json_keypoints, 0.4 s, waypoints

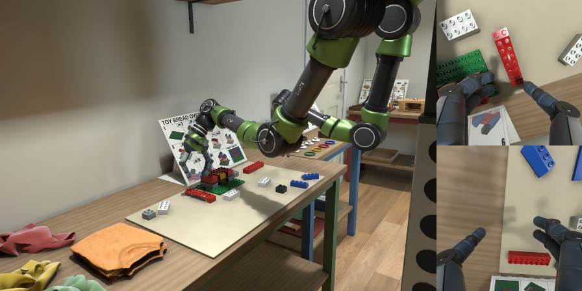R 483 -286 901, 0 1 -100, -19 98 1, 74, tips 0 -46 146, 12 45 147, -12 45 147. L 633 144 898, -1 5 -100, 43 90 5, 44, tips 0 31 145, 12 -31 147, -12 -30 147. Base. Camera -192 996 1317, 62 -74 -26, -77 -63 -4
{"right": {"points": [483.7, -287.3, 1021.1, 492.1, -332.8, 900.8, 474.5, -240.1, 901.4], "thumb": [0.0, -46.2, 145.9], "index": [11.5, 45.3, 146.8], "middle": [-11.5, 45.3, 146.6]}, "left": {"points": [634.4, 137.7, 1017.8, 646.8, 173.2, 899.5, 619.6, 115.4, 896.6], "thumb": [0.0, 30.6, 145.3], "index": [11.5, -30.5, 146.7], "middle": [-11.5, -30.4, 147.0]}, "base": [0.0, 0.0, 0.000]}

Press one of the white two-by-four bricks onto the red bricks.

{"right": {"points": [483.4, -287.0, 1021.1, 492.0, -332.8, 900.8, 474.2, -239.6, 901.4], "thumb": [0.0, -46.5, 145.9], "index": [11.5, 45.9, 146.6], "middle": [-11.5, 45.7, 146.6]}, "left": {"points": [642.8, 308.9, 991.7, 665.5, 327.5, 871.1, 616.7, 287.2, 872.3], "thumb": [0.0, 30.7, 145.3], "index": [11.5, -29.9, 146.6], "middle": [-11.5, -29.2, 146.9]}, "base": [0.0, -0.1, 0.000]}
